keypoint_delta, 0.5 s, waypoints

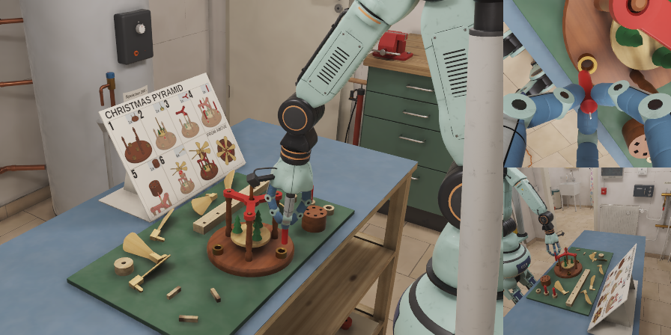R 83 612 997, -7 100 6, 7 -5 100, 8, tips 0 -11 146, 11 6 146, -11 7 146. Base. Camera 738, 1 44 90, 100 -2 0

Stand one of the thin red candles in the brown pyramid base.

R493515506499500507498501490t500513493i485492491m515490490 B500500500
